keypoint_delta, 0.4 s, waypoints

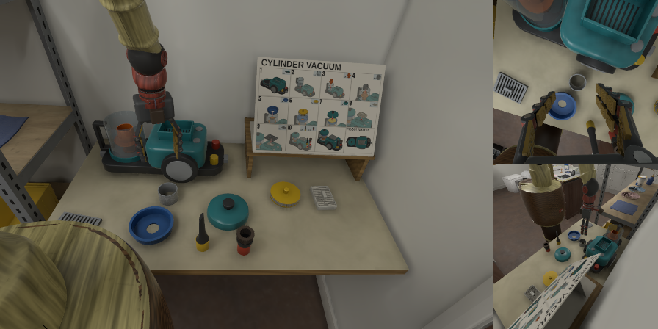R -211 516 626, -2 100 -1, 91 2 41, 84. Camera 703, 5 65 76, 100 -8 0

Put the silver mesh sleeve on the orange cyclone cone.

R507602491503500501503498501
